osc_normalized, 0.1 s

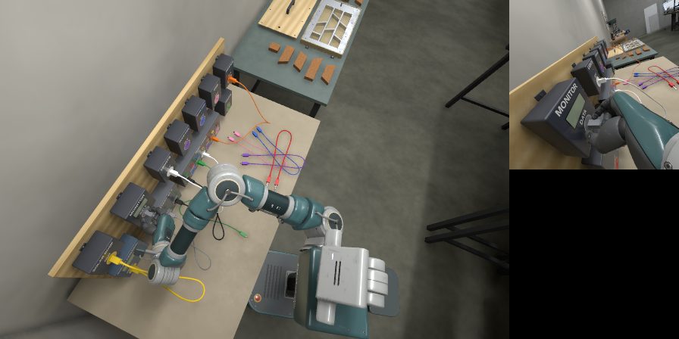R 636 -118 313, 81 -32 -49, -37 -93 0, 11, tips 15 30 124, 14 70 126, 7 43 71, -10 39 64, -21 39 57. Base. Camera 317 35 1211, -2 -40 -91, -98 -16 9

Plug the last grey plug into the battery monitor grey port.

[-0.060, 0.018, 0.079, 0.008, 0.006, 0.065, 0.67, -0.001, 0.012, -0.002, 0.000, 0.000, 0.000, 0.000, 0.000, 0.000, 0.000, 0.000, 0.000, 0.000, 0.000, 0.000, -0.001, 0.002, 0.002]
